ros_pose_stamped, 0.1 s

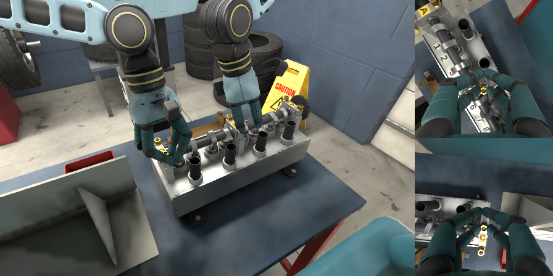R 491 -122 193, 28 3 -96, 11 -99 0, 0, tips 19 -9 128, 19 4 127, -19 12 131, -19 -13 131. L 484 74 193, 14 25 -96, 87 -48 0, 0, tips 19 7 128, 19 -6 127, -19 -13 130, -19 12 130. Base. Camera 796 -202 509, -66 35 -66, 48 88 0
right_pose: {position: {x: 0.4912, y: -0.1220, z: 0.1932}, orientation: {x: -0.988, y: -0.052, z: -0.144, w: 0.010}}
right_gripper: {position: 0.0000}
right_thumb: {thumb_x: 0.0185, thumb_y: -0.0092, thumb_z: 0.1283}
right_index: {index_x: 0.0186, index_y: 0.0041, index_z: 0.1275}
right_middle: {middle_x: -0.0186, middle_y: 0.0117, middle_z: 0.1307}
right_ring: {ring_x: -0.0186, ring_y: -0.0126, ring_z: 0.1309}
left_pose: {position: {x: 0.4837, y: 0.0737, z: 0.1931}, orientation: {x: -0.852, y: -0.502, z: -0.127, w: 0.075}}
left_gripper: {position: 0.0000}
left_thumb: {thumb_x: 0.0185, thumb_y: 0.0073, thumb_z: 0.1285}
left_index: {index_x: 0.0186, index_y: -0.0061, index_z: 0.1273}
left_middle: {middle_x: -0.0186, middle_y: -0.0126, middle_z: 0.1305}
left_ring: {ring_x: -0.0186, ring_y: 0.0119, ring_z: 0.1303}
base: {forward: 0.0000, left: 0.0000, turn_left: 0.000}

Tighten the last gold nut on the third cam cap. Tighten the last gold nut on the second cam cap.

right_pose: {position: {x: 0.4891, y: -0.1312, z: 0.1936}, orientation: {x: -0.956, y: 0.255, z: -0.142, w: -0.037}}
right_gripper: {position: 0.0058}
right_thumb: {thumb_x: 0.0185, thumb_y: -0.0128, thumb_z: 0.1300}
right_index: {index_x: 0.0186, index_y: 0.0092, index_z: 0.1297}
right_middle: {middle_x: -0.0186, middle_y: 0.0073, middle_z: 0.1295}
right_ring: {ring_x: -0.0186, ring_y: -0.0082, ring_z: 0.1297}
left_pose: {position: {x: 0.4912, y: 0.0669, z: 0.1936}, orientation: {x: -0.964, y: -0.219, z: -0.145, w: 0.032}}
left_gripper: {position: 0.0059}
left_thumb: {thumb_x: 0.0185, thumb_y: 0.0101, thumb_z: 0.1295}
left_index: {index_x: 0.0186, index_y: -0.0100, index_z: 0.1288}
left_middle: {middle_x: -0.0186, middle_y: -0.0076, middle_z: 0.1284}
left_ring: {ring_x: -0.0186, ring_y: 0.0079, ring_z: 0.1283}
